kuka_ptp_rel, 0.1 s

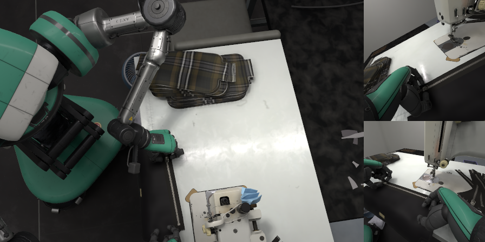R joints 89 22 -49 60 98 -81 -14, 644 -34 15, -46 34 -82, 59 80 -1, 12, tips 16 28 124, 16 65 125, 6 44 74, -10 40 66, -22 39 59. L joints -38 137 60 131 65 -87 140, 519 141 4, 16 -14 -98, -67 -74 0, 11, tips 18 -29 106, 18 -65 108, 6 -43 74, -10 -40 66, -22 -39 60. Torso joints 73. Camera 689 -15 1076, -18 25 -95, 80 60 1

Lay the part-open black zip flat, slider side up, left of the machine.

R: GRIP(13.0)
R: SET_thumb({thumb_x -1.5, thumb_y -1.1, thumb_z -0.6})
L: PTP_REL {A1 0.00, A2 0.02, A3 -0.03, A4 0.02, A5 -0.02, A6 0.01, A7 0.05}
L: GRIP(11.2)
